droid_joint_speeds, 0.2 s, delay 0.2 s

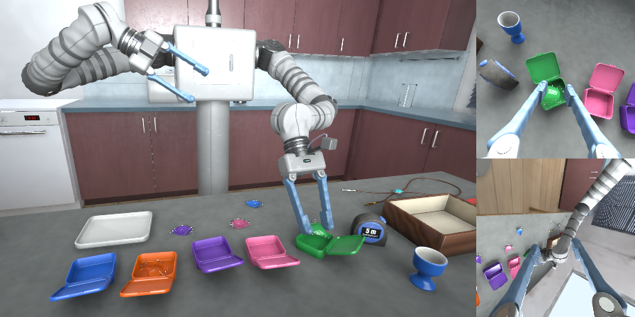R joints 49 61 -36 124 -86 76 -167, 424 -119 332, 5 85 -52, -32 51 80, 70. L joints 56 19 -64 78 53 -89 -97, 718 102 55, 57 4 -82, 7 -100 0, 37. Camera 1125 -194 366, -91 26 -33, 26 96 3

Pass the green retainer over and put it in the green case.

[0.00, 0.00, 0.00, 0.00, 0.00, 0.00, 0.00, 0.44, -0.05, -0.02, -0.04, -0.09, -0.10, 0.15, -0.04, 0.74]
